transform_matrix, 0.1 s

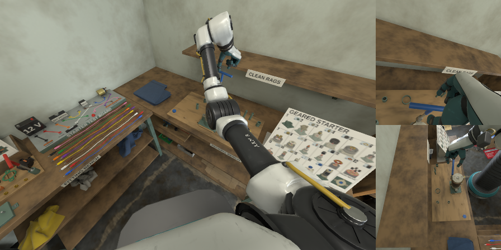R 637 -377 416, 20 3 -98, 18 -98 0, 27, tips 15 17 124, 15 76 125, 6 43 74, -10 40 66, -21 39 60. Base. Head -15 50. Camera 70 -24 724, 62 -17 -77, -27 -96 0
matrix: 0.964 0.181 0.197 0.637 0.177 -0.984 0.034 -0.377 0.200 0.002 -0.980 0.416; gripper: 0.027; thumb: 0.015 0.017 0.124; index: 0.015 0.076 0.125; middle: 0.006 0.043 0.074; ring: -0.010 0.040 0.066; little: -0.021 0.039 0.060
base: 0.000 0.000 0.000
head: -0.270 0.870

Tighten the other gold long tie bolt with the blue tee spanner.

matrix: 0.864 0.502 0.032 0.637 0.502 -0.865 0.014 -0.376 0.035 0.004 -0.999 0.417; gripper: 0.028
head: -0.271 0.870
